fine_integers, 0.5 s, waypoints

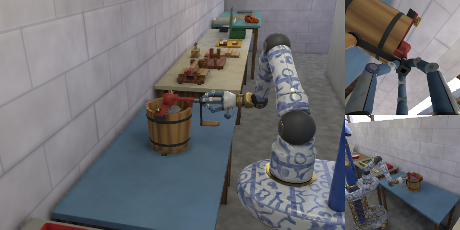R 427 -421 249, 100 0 -8, 8 1 100, 18, tips 0 -14 144, 17 8 145, -16 8 145. Base. Camera 190 1034 814, 24 -89 -40, -97 -25 -2
42687,-42063,24912,12600,12776,11592,1794,0,-1434,14385,1663,837,14513,-1611,794,14519,0,0,0

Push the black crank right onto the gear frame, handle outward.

44206,-41993,24923,12690,12895,11508,1944,0,654,13093,-2282,-669,11366,2290,-607,11421,19,1,6
